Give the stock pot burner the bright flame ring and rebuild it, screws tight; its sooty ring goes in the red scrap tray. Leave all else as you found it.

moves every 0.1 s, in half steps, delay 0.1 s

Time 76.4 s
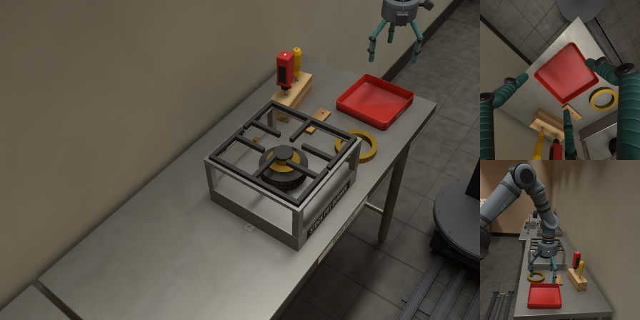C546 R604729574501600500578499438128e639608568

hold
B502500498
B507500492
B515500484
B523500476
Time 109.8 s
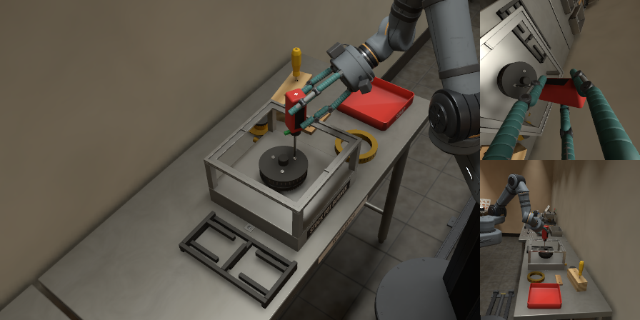C546 R522700477419549468479424438060e587610477

R500508500
R500506500502500500500
hold
hold
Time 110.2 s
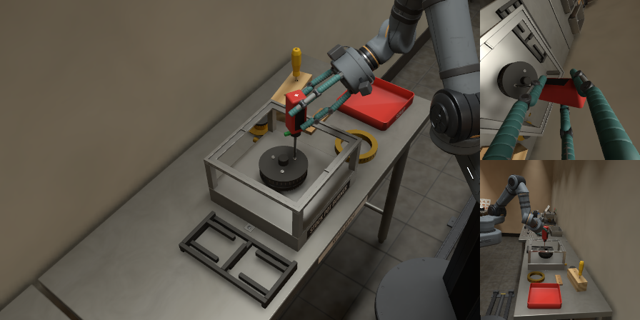C546 R522701477419549468479424438060e587611478

hold
hold
hold
R500510500
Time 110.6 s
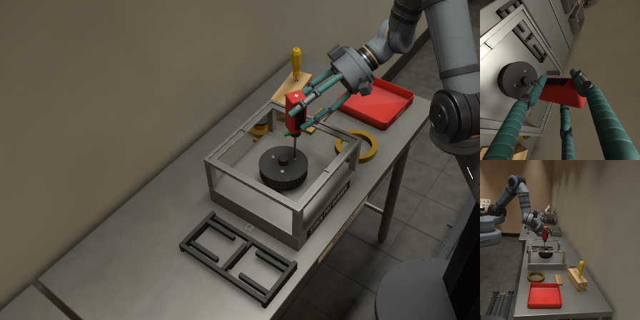C546 R522701477419549468479424438060e587611478

R498514500
hold
hold
hold
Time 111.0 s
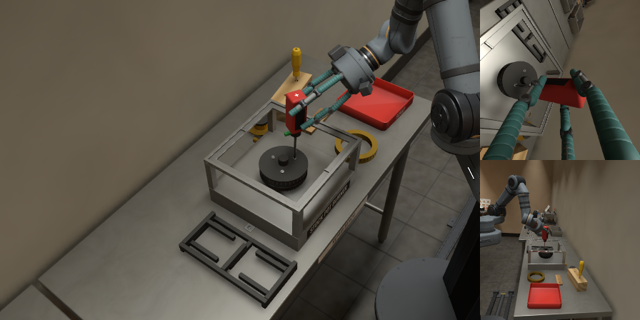C546 R522701477418548468479424439060e587611478

hold
R498516498
hold
hold
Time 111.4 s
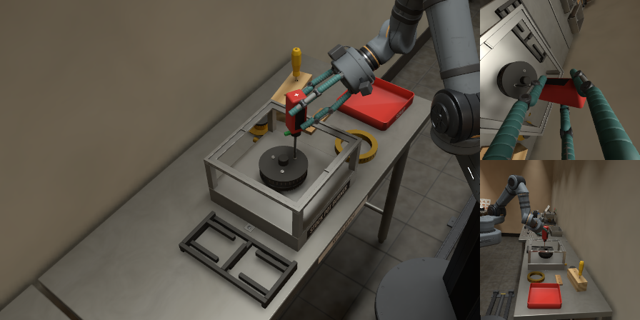C546 R522701477418548468479424439060e587611478

hold
hold
R496516499
hold
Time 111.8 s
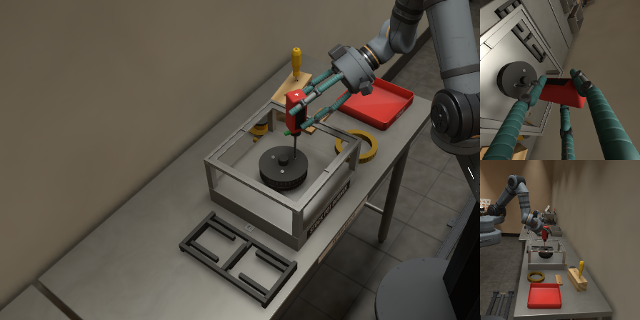C546 R522701477418548469479424439060e587611478

hold
hold
hold
hold
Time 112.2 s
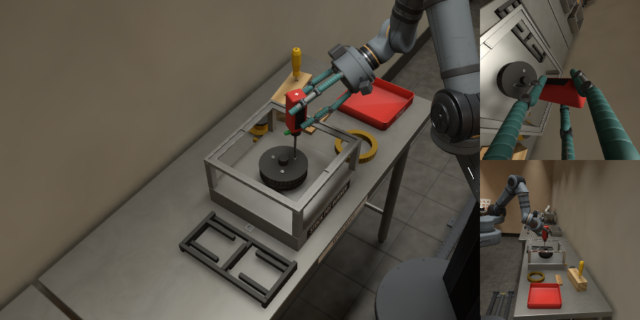C546 R522700477418548468479424439060e587611478

R495518497
R495518497
hold
R496518499
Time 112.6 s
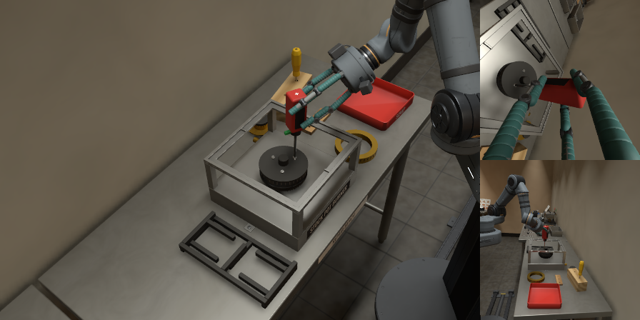C546 R522700477418548469479424439060e587611477

hold
R496518499
hold
hold
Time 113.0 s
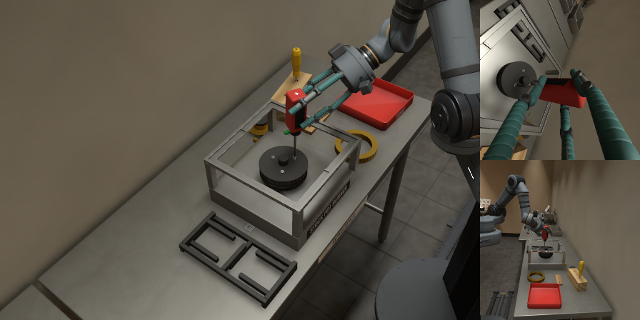C546 R522700477418548469479424439060e587611477

hold
hold
hold
hold
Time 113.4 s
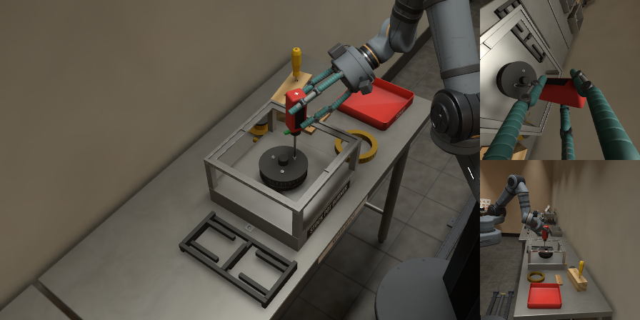C546 R522700477418548468479424439060e587611477

hold
hold
hold
hold
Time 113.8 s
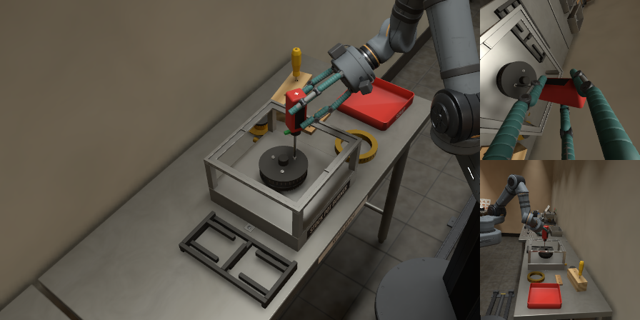C546 R522700477418548468479424439060e587611477

hold
hold
hold
R496514499
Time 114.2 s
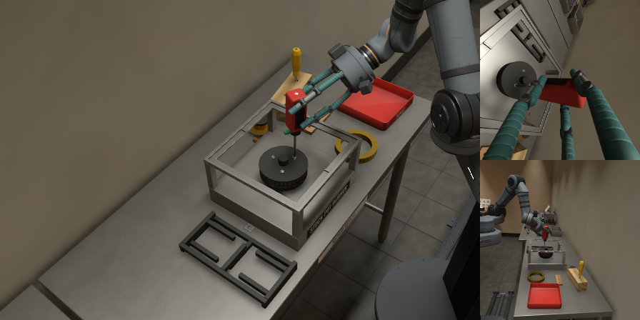C546 R522700477418548468479424439060e587611477

R496510499
R496504499
R498498500
R498488500
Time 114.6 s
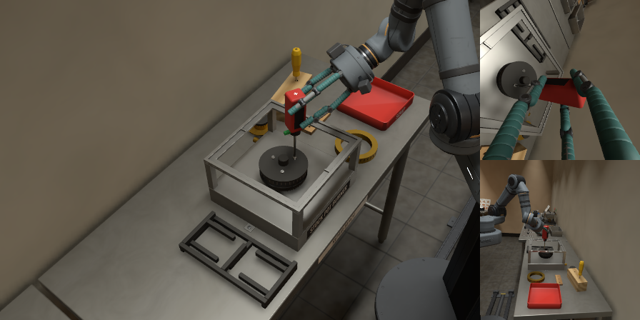C546 R522700477419549468478424438060e587610477

R500480498
R499478486
R497482472
R486488460
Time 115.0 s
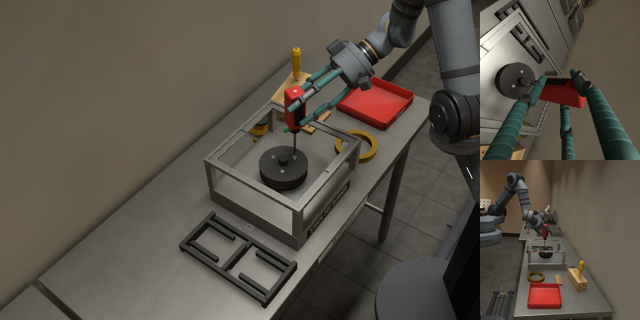C546 R521697475419550468478425438060e587608474

R477492454
R466496460500502502500
R464498473
R475504487
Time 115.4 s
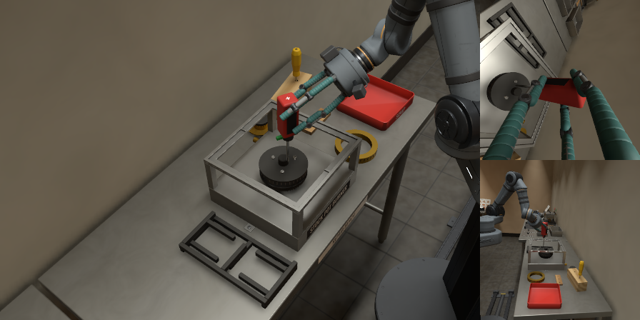C546 R515695467419549469478425438060e585605467

R487508496
R496508501
R500504500
R502502500500500500500
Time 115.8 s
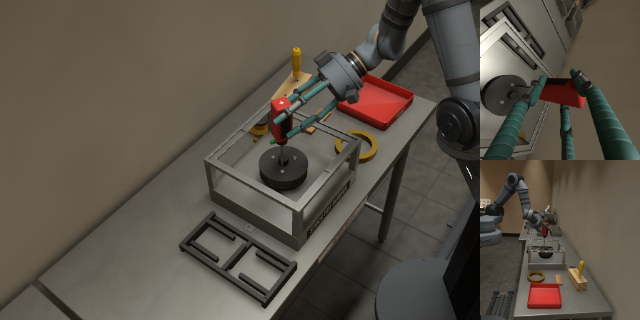C546 R513697466419549469478425438060e583607466

hold
hold
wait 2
R500506498
R500512498
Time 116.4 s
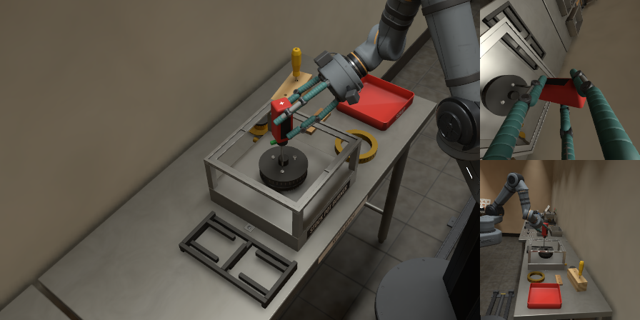C546 R513697466419549469478425438060e583607466

R500514500
R500514502
R502516500
R502514500
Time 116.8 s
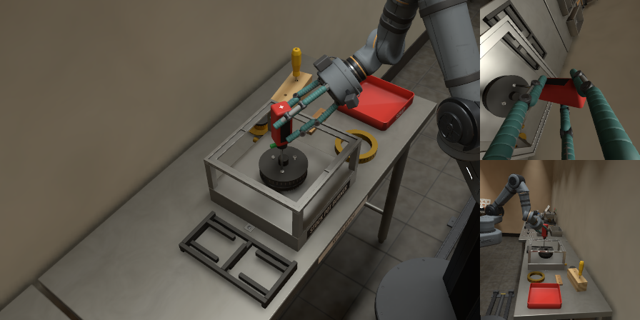C546 R513700465419549469478425438060e582609468

R500508500
hold
hold
hold
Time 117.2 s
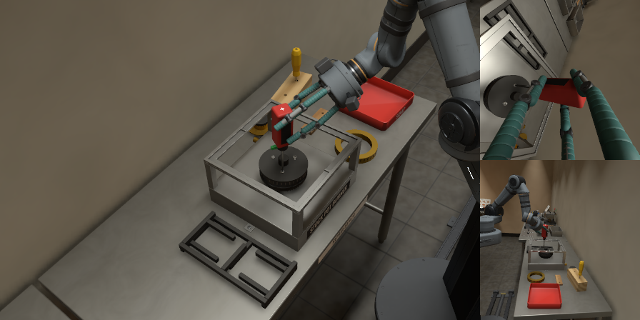C546 R513701466418549469478424438060e582610469

hold
hold
hold
R498512498
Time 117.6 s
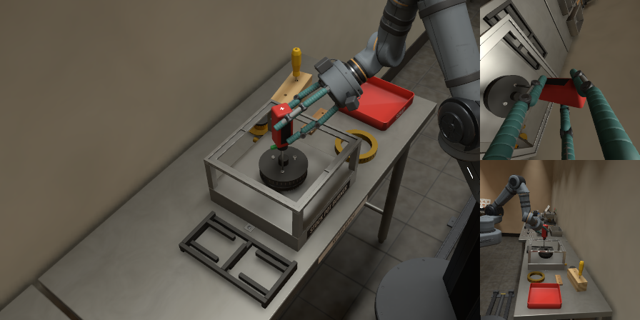C546 R513701466418549469478424438060e581610469

R498514498
R498516498
hold
hold
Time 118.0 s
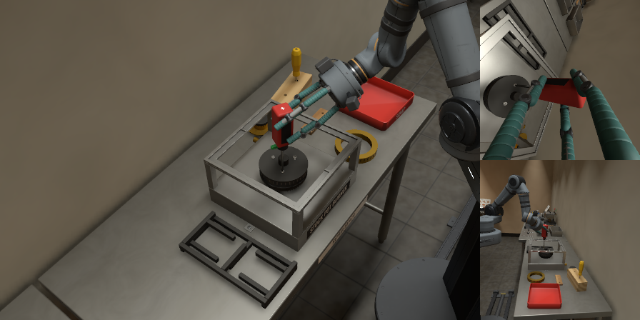C546 R513701466418548469478424439060e581610470

hold
hold
hold
hold
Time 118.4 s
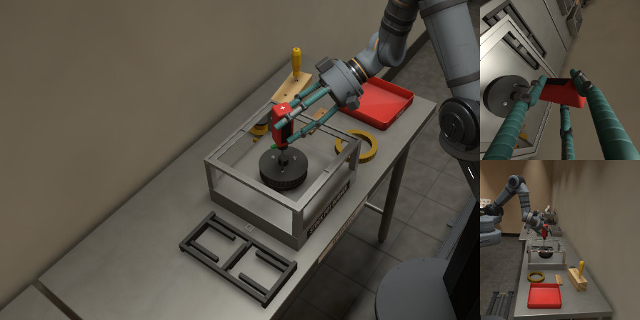C546 R513701466418548469479424439060e582610470

hold
hold
R495518497
hold
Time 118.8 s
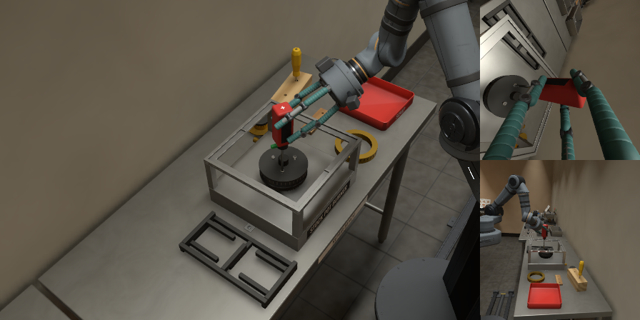C546 R513701466418548469479424439060e582610469

hold
hold
R496518499
hold
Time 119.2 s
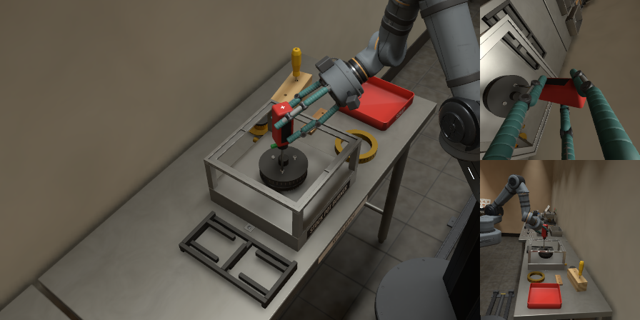C546 R513700466418548469479424439060e582610469

hold
hold
hold
R495520497
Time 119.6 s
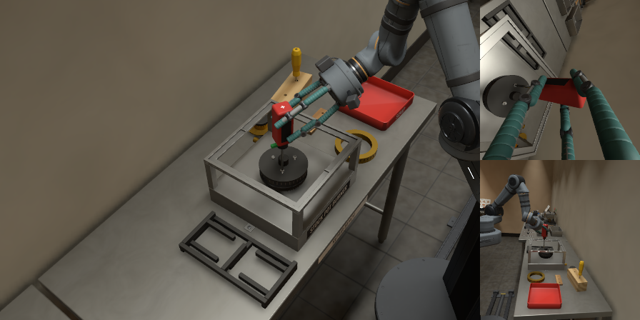C546 R513700466418548469479424439060e582610469

hold
R495518497
hold
hold
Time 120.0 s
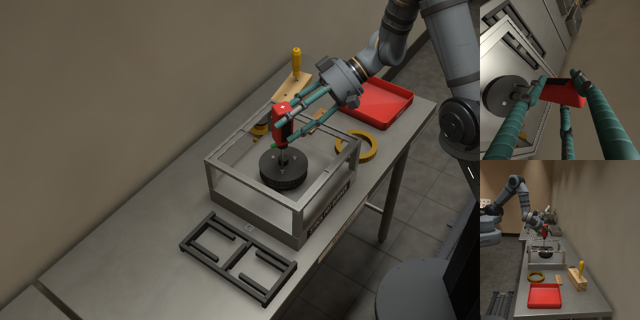C546 R513700466418548469479424439060e582610469

hold
hold
hold
hold
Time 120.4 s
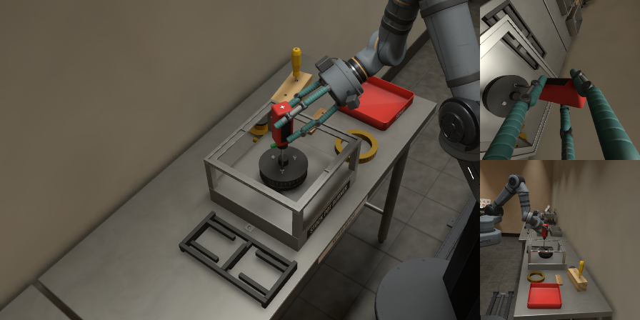C546 R513700466418548469479424438060e582610469

hold
hold
hold
hold
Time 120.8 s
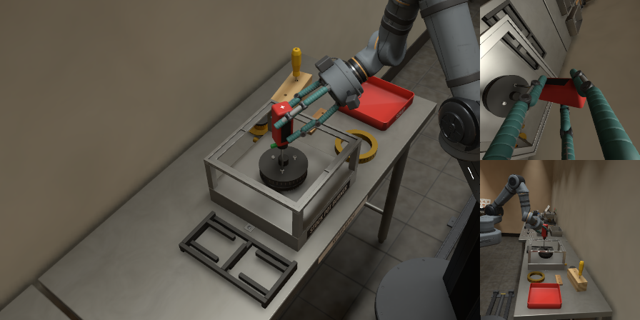C546 R513700466418548469479424438060e582610469

hold
hold
hold
R496516499
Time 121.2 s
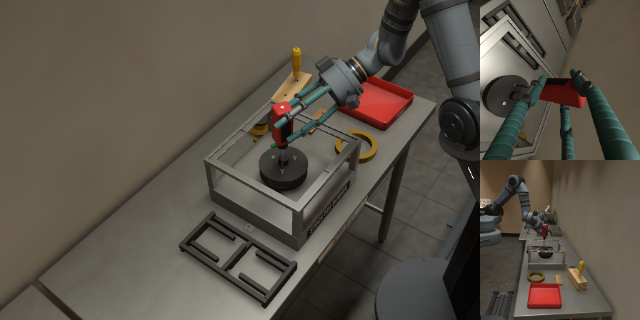C546 R513700466418548469479424438060e582610469

R496512499
R496506499
R496498499
R498490498
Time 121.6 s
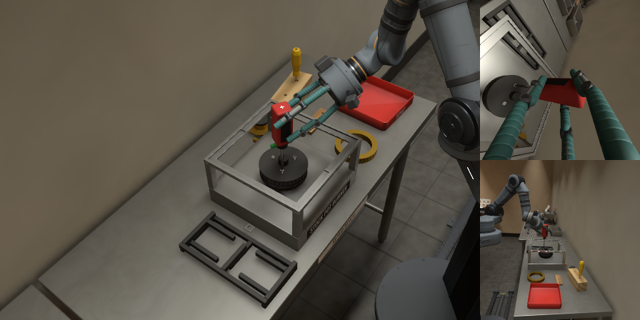C546 R513700466418549469478424438060e582609469

R498482500
R494480509
R486482521
R476488535
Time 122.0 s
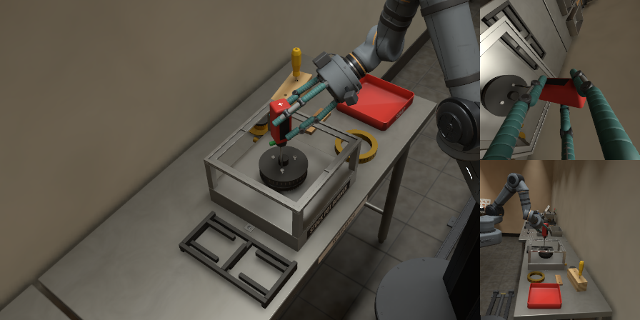C546 R512697466419549469478425438060e582607467

R475492548498500502500
R485496550
R497498545
R502504530
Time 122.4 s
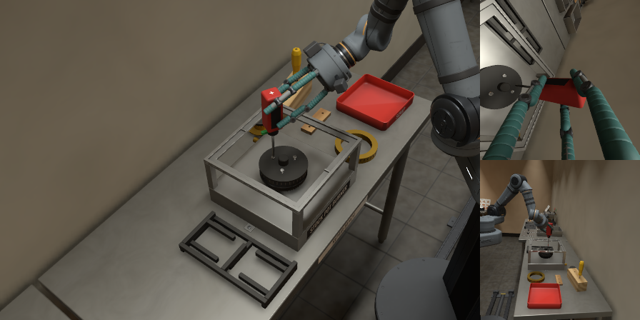C546 R507696475419549468479424439060e580609471

R503508514
R501508504
R500506502
hold
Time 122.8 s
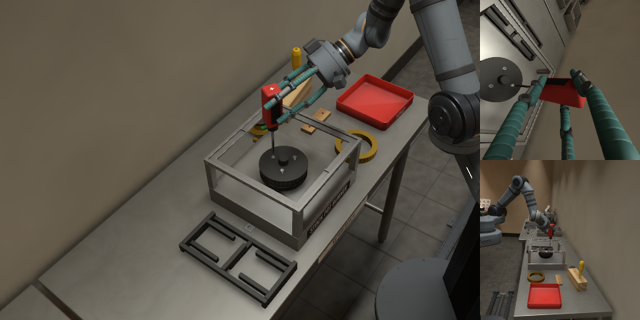C546 R507697479418548468479424439060e579610475

hold
hold
hold
hold
R500508500
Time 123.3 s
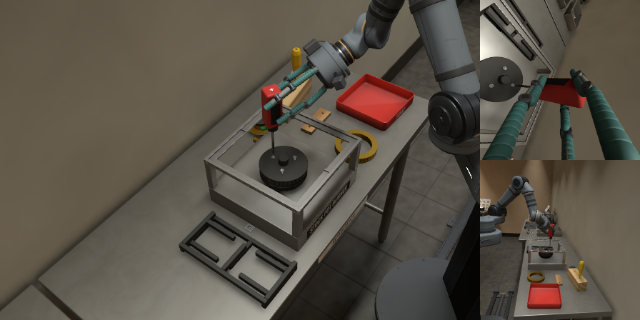C546 R507698479418549469479424439060e579611475

R500518500
R500522500
R502520500
R502512500
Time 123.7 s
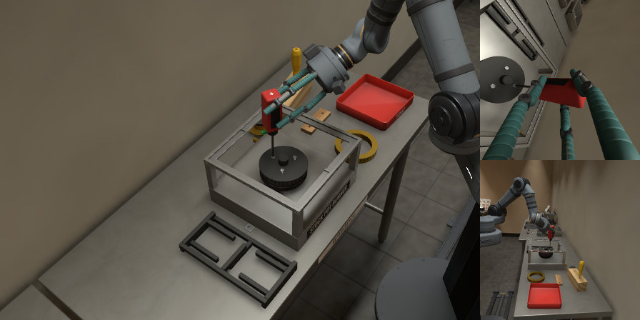C546 R507701480418549469478424439060e578613477

hold
hold
hold
hold
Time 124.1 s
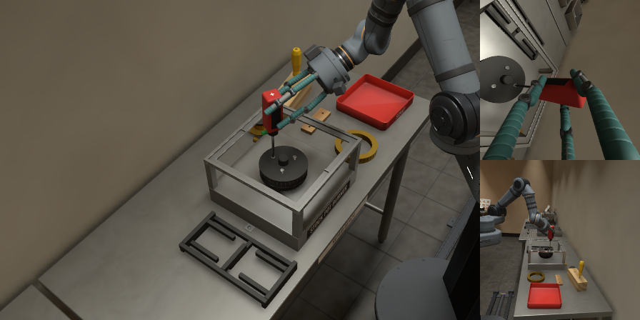C546 R508701480418548469479424439060e578613478

hold
R498512500
R498516500
hold
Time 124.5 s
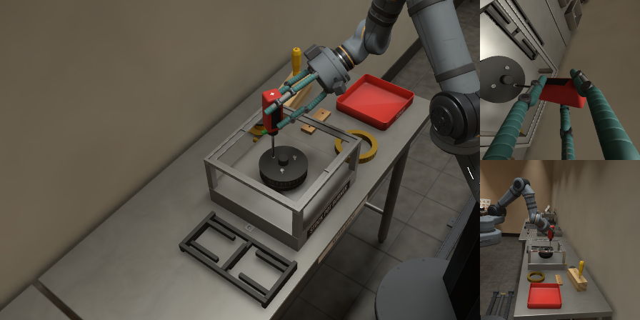C546 R508701480418548469479424439060e578614478

hold
hold
hold
hold
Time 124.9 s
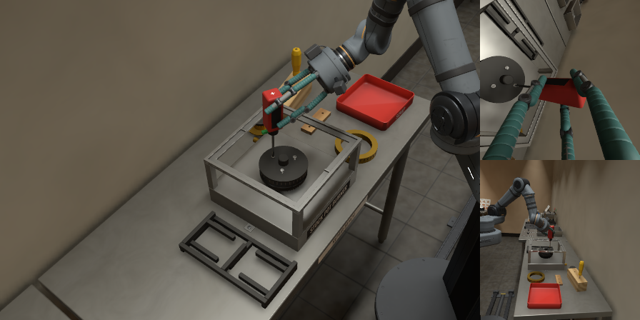C546 R508701480418547469479423439060e578614478

hold
hold
hold
hold
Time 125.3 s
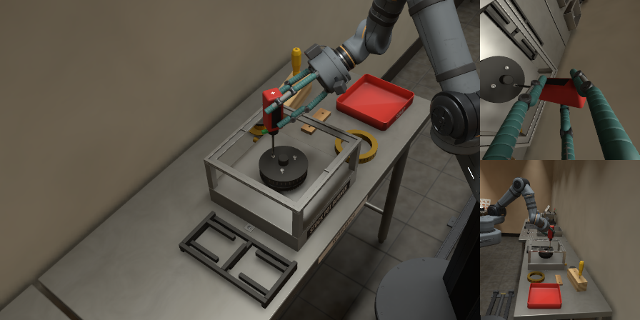C546 R508701480417547469479423439060e578614478

R495518497
hold
hold
hold
